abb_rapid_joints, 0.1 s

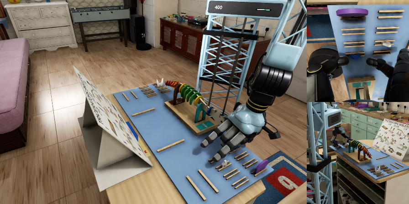R joints -30 68 -16 95 24 22 41, 695 176 830, 2 -11 -99, 77 -63 8, 44, tips 0 -35 158, 30 117 164, 0 32 160, -30 125 157. Torso joints 727. Base. Camera 1263 129 1348, -74 -38 -56, -46 89 -1
MoveAbsJ [-30.5,68.0,-16.1,94.9,24.1,21.5,40.8], vmax, fine, tool0;
g_MoveTo 44.0;
Set_thumb [0.0,-34.8,157.9];
Set_index [30.3,117.3,163.5];
Set_middle [0.0,32.4,159.8];
Set_ring [-30.3,124.6,156.9];
Set_torso [727.1];
Set_base [0.0,0.0,0.0];

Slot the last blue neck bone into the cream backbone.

MoveAbsJ [-30.4,67.9,-16.0,95.0,24.1,21.3,40.7], vmax, fine, tool0;
g_MoveTo 43.9;
Set_thumb [0.0,-35.0,157.9];
Set_index [30.3,122.4,159.4];
Set_middle [0.0,32.5,159.7];
Set_ring [-30.3,124.5,157.0];
